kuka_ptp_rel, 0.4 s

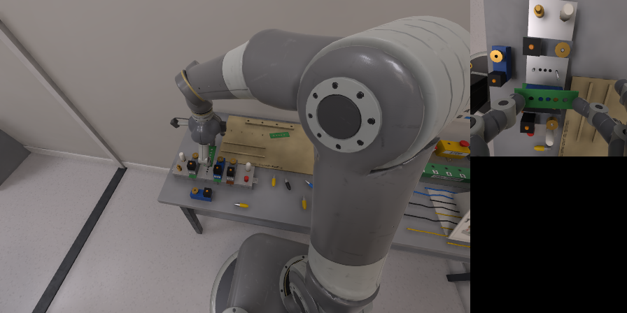R joints -36 16 14 108 -23 66 27, 391 363 156, 0 -1 -100, 99 12 0, 63, tips 0 -44 176, 30 95 176, 0 43 178, -30 96 176. Torso joints 694. Camera 9 175 731, 55 14 -83, 24 -97 0

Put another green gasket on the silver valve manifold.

PTP_REL {A1 -1.99, A2 3.23, A3 -0.01, A4 0.44, A5 0.19, A6 -4.18, A7 6.37}
GRIP(48.7)
